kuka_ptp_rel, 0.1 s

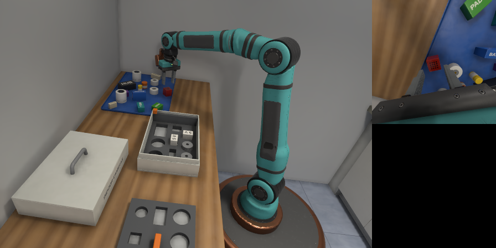R joints 26 9 95 0 76 14, 677 -302 907, 0 0 -100, 65 76 0, 49. Base. Camera 322 850 1442, 16 -82 -55, -96 -26 12

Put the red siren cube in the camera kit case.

PTP_REL {A1 0.01, A2 0.07, A3 0.27, A4 0.00, A5 -0.33, A6 -0.01}
